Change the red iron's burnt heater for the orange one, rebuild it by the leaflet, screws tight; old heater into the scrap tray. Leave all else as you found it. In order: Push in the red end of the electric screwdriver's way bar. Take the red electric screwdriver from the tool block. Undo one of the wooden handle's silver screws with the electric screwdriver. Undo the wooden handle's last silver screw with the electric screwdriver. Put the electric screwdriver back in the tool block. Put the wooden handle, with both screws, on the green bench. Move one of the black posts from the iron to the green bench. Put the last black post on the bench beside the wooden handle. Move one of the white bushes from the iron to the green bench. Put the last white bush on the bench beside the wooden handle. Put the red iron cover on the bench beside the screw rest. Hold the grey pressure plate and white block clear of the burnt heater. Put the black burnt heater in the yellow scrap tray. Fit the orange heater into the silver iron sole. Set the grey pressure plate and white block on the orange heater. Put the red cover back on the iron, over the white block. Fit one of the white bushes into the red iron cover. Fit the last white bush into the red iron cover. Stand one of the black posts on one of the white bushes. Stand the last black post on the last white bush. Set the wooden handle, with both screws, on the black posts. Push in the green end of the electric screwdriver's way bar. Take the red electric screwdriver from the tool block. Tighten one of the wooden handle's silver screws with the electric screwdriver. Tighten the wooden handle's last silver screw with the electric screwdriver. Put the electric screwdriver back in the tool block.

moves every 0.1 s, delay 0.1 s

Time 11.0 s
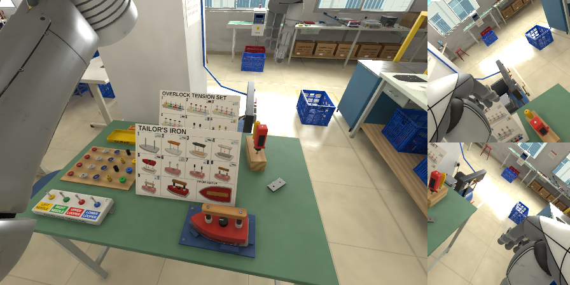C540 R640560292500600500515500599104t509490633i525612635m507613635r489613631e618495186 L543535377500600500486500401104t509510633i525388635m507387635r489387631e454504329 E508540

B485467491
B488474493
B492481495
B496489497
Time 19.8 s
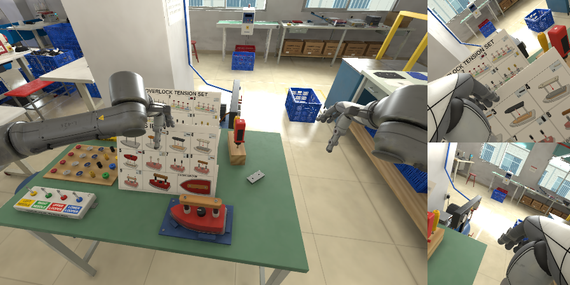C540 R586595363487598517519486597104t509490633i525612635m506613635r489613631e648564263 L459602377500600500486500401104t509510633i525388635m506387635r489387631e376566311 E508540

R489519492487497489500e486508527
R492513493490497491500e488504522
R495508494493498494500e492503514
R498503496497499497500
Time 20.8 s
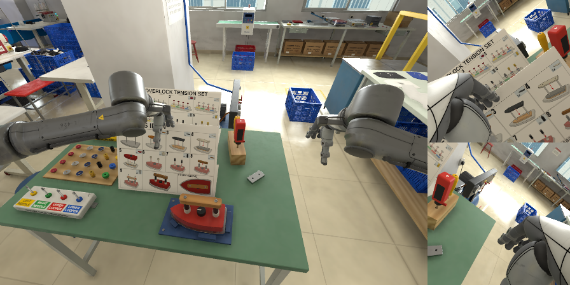C540 R583602359500600500514500599104t509490633i525612635m506613635r489613631e643567272 L459602377500600500486500401104t509510633i525388635m506387635r489387631e376566311 E508540

R499498498
hold
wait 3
Rr500491501
Rr499460495
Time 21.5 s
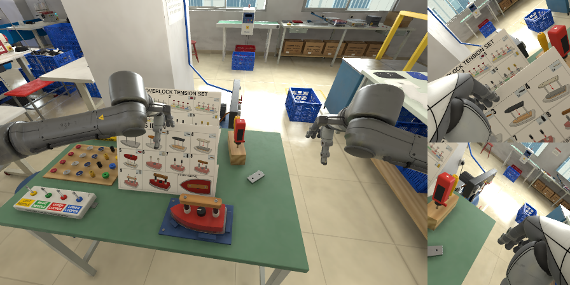C540 R583602359500600500514500599104t509490633i525612635m506613635r489613631e643566272 L459602377500600500486500401104t509510633i525388635m506387635r489387631e376566311 E508540

Ri501500500r500435467
Rr500447446
Rr502476454
Rr501496477
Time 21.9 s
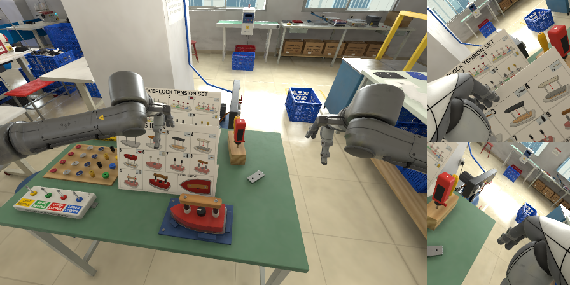C540 R583602359500600500514500599104t509490633i526612635m506613635r489544587e643566272 L459602377500600500486500401104t509510633i525388635m506387635r489387631e376566311 E508540

Rr501499493
Rr500501495
hold
Lr500509501
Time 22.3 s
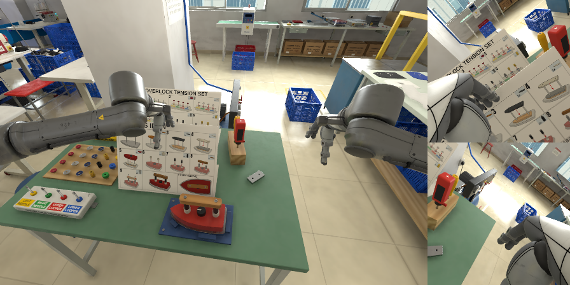C540 R583602359500600500514500599104t509490633i526612635m506613635r489543573e643566272 L459602377500600500486500401104t509510633i525388635m506387635r489387631e376566311 E508540

Lr499540495
Li501500500r500565467
Lr500553446
Lr502524454
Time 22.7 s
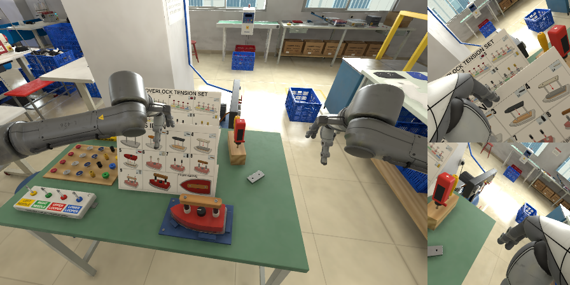C540 R583602359500600500514500599104t509490633i526612635m506613635r489544571e643566272 L459602377500600500486500401104t509510633i525388635m506387635r487446610e376566311 E508540

Lr501504477
Lr501501493
Lr500499495
R497502503499501501500t501505501i500496501m500496500
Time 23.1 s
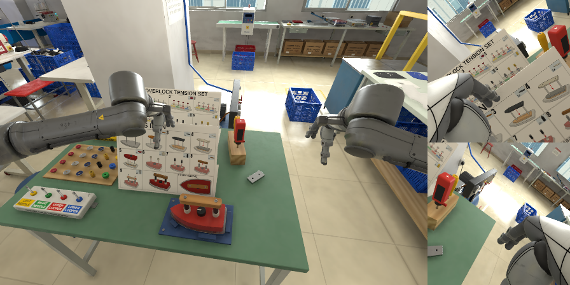C540 R583602359500600500514500599104t509490633i526612635m506613635r489544571e643566272 L459602377500600500486500401104t509510633i526388635m506387635r489458575e376566311 E508540

R493508510499502504500t501509501i500492501m500493500
R487515519499504507500t502511500i500490500m500491500 L500499499
R482522526498505510500t502510500i500491499m500490500
R478526531498506513500t502509500i500491499m500490500
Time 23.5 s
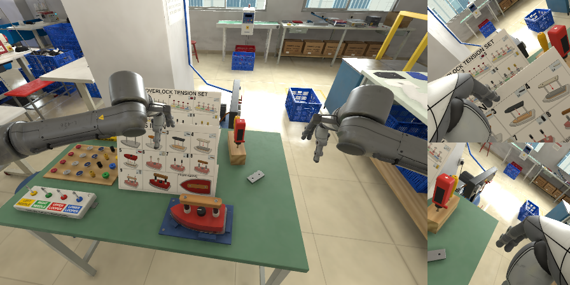C540 R579607365492600498518503598086t510501634i526602636m506604635r489544571e638572279 L459602377500600500486500401104t509510633i526388635m506387635r489456571e376566311 E508540

R476528534498507514500t501505500i500491500m500489500
R476529536498508514500t501505500i500494500m500495500
R476529536498508514500t501504500i500495500m500495500
R475529535498507514500t501504500
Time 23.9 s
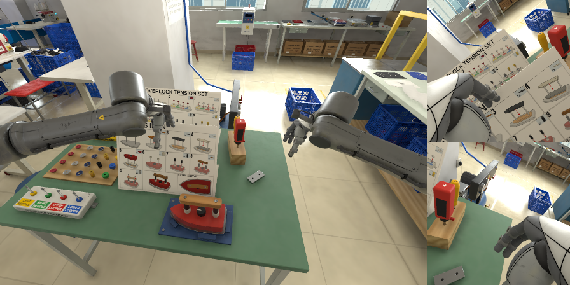C540 R568619380472596495527513596068t512509634i526592635m506593635r489544571e627584288 L459602377500600500486500401104t509510633i526388635m506387635r489456571e376566311 E508540

R475530535499507514500t500510500i500494500m500494499r500500499
R476530535499508513500t500501500i500499500m500499500r500499500e466520520
R476530535498508513500i500501500e464516520
R477529534499508513500
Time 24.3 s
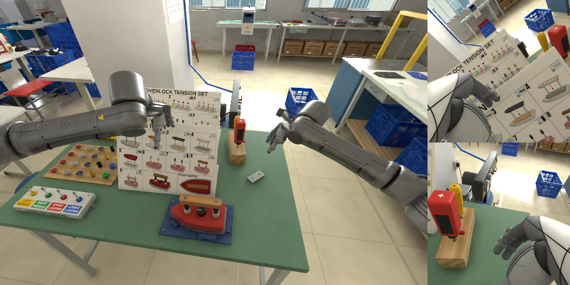C540 R557632396452588495533523592058t513514634i526588635m506589635r489543571e613592297 L459601377500600500486500401104t509510633i526388635m506387635r489456571e376566311 E508540

R478526531499507512500r500501500
R483521525499506510500
R488515517500505507500
R493508509501503504500
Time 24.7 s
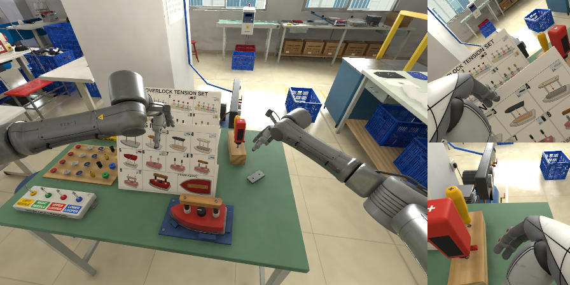C540 R548643409438578496536532588062t512512634i526589635m506590635r489544571e600596303 L459601376500600500486500401104t509510633i526388635m506387635r489456571e377566311 E508540

R498502503
R500499500
R501499499501501500500
hold
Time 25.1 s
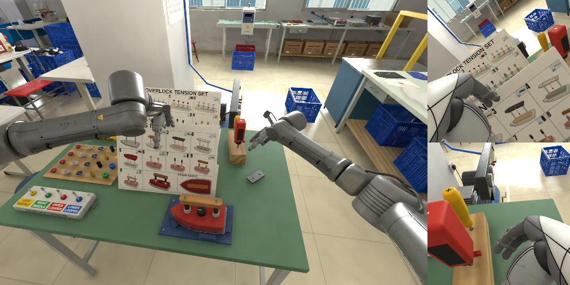C540 R546644411436577498536532587062t512512634i526589635m506590635r489544571e598596303 L459601376500600500486500401104t509510633i526388635m506387635r489456571e377566311 E508540

hold
R492498498
R484498498500499500500
R483499498
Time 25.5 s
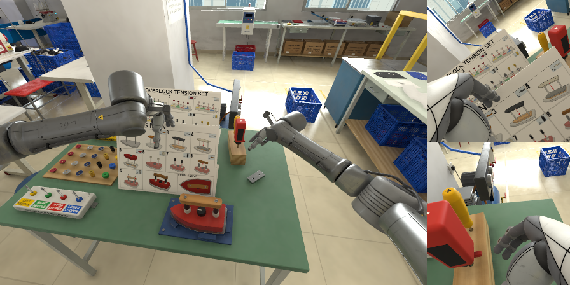C540 R545644411436577499537532587062t512512634i526589635m506590635r489544571e598597303 L459601377500600500486500401104t509510633i526388635m506387635r489456571e376566311 E508540

R487499499
R489499498
R491499498
R494499498
